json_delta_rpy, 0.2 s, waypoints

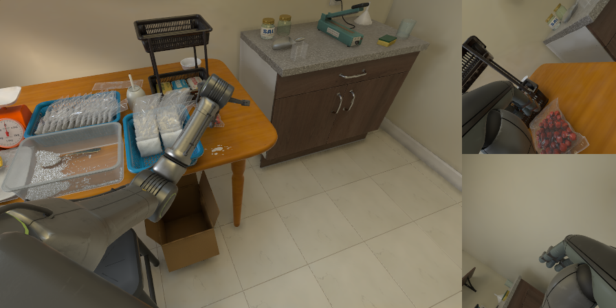R 664 -513 169, 81 58 5, 58 -81 4, 114, tips 18 -13 147, 25 124 148, 5 125 149, -15 125 145, -33 123 122. L 799 423 85, 14 31 -94, -87 -41 -27, 111, tips 18 9 148, 25 -118 150, 5 -121 149, -15 -121 145, -34 -120 124. Camera 129 33 622, 64 30 -71, 42 -91 0

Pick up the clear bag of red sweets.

{"right": {"position": {"x": 0.0, "y": 0.1, "z": 0.1}, "rotation": {"roll": -0.1, "pitch": -0.1, "yaw": 0.0}}, "left": {"position": {"x": 5.8, "y": 4.2, "z": -10.2}, "grip": 0.91, "thumb": {"thumb_x": 0.0, "thumb_y": -4.0, "thumb_z": 0.0}, "index": {"index_x": 0.0, "index_y": -0.5, "index_z": -1.0}, "middle": {"middle_x": 0.0, "middle_y": 4.0, "middle_z": 0.0}, "ring": {"ring_x": 0.0, "ring_y": 4.5, "ring_z": 0.0}, "little": {"little_x": 0.1, "little_y": -0.1, "little_z": -0.1}}}
